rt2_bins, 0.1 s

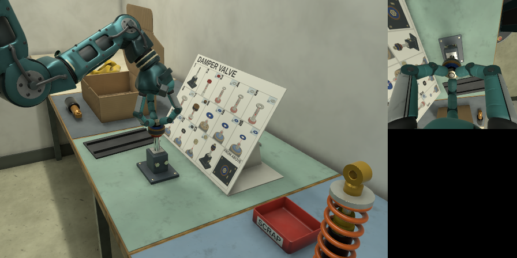R 451 67 148, 1 -1 -100, -75 66 -1, 16, tips 0 -18 137, 13 8 137, -14 8 137. Base. Camera 128 -654 501, 47 77 -42, 86 -51 3

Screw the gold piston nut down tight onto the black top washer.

0 128 128 128 128 128 128 220 128 126 128 128 128 128 128 128 128 128 128 128
